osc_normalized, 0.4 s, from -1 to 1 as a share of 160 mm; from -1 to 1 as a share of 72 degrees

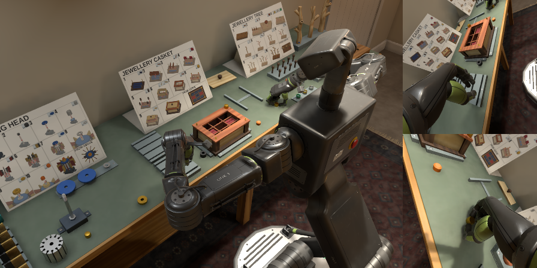R 451 -363 -2, 1 -1 -100, 77 64 1, 9, tips 17 30 107, 18 64 108, 6 43 74, -10 40 66, -21 39 59. L 370 278 125, -1 -1 -100, -64 77 0, 13, tips 15 -33 124, 23 -61 125, 6 -61 126, -9 -40 66, -21 -39 59. Base. Camera -391 886 1125, 56 -50 -67, -67 -74 -1

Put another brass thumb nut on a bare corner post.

[0.000, 0.000, 0.000, 0.000, 0.000, 0.000, 0.83, -0.001, -0.027, -0.012, 0.006, -0.022, -0.019, 0.000, -0.002, -0.016, 0.000, -0.001, -0.017, -0.002, 0.001, -0.018, 0.000, 0.000, 0.000, 0.000, 0.000, 0.000, 0.72, 0.000, 0.000, 0.000, 0.000, 0.000, 0.000, 0.000, 0.000, 0.000, 0.000, 0.000, 0.000, 0.000, 0.000, 0.000, 0.000, 0.000, 0.000]
